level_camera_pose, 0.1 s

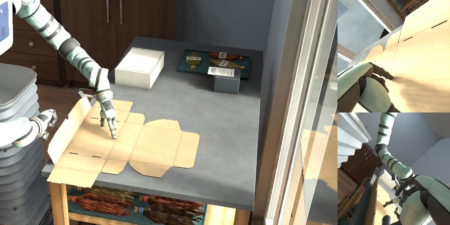R -355 872 1321, 18 84 52, 27 -55 79, 27, tips 13 12 90, 13 67 91, 5 37 62. L -182 970 1465, 0 100 -1, -55 1 84, 58, tips 13 9 103, 13 -85 104, 5 -36 63. Base. Camera 982, 2 51 86, 100 -4 0
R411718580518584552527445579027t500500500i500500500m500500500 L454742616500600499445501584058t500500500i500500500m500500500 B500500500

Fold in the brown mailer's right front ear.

R411718579521580557527440575028m501500500 L454744617499600500445500584042t502496501i501512502
